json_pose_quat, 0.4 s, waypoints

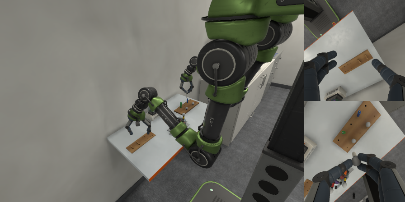R 520 -258 1060, -3 -5 -100, -68 -73 6, 8, tips 0 -11 143, 12 15 146, -12 13 145. L 448 293 1061, 0 0 -100, 64 77 0, 76, tips 0 47 145, 12 -46 147, -12 -46 147. Base. Camera -68 627 1611, 65 -56 -51, -69 -72 -9
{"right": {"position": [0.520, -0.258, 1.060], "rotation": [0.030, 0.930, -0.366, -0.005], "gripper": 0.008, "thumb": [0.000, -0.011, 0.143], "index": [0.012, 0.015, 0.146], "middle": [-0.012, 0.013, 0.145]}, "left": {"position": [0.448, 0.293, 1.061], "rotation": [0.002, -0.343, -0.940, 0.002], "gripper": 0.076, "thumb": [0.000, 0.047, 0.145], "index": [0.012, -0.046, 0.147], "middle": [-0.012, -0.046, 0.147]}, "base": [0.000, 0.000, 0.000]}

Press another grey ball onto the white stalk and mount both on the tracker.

{"right": {"position": [0.455, -0.106, 1.057], "rotation": [0.026, 0.995, -0.098, 0.003], "gripper": 0.000, "thumb": [0.000, 0.009, 0.133], "index": [0.012, -0.005, 0.137], "middle": [-0.012, -0.005, 0.138]}, "left": {"position": [0.449, 0.293, 1.061], "thumb": [0.000, 0.048, 0.146]}}
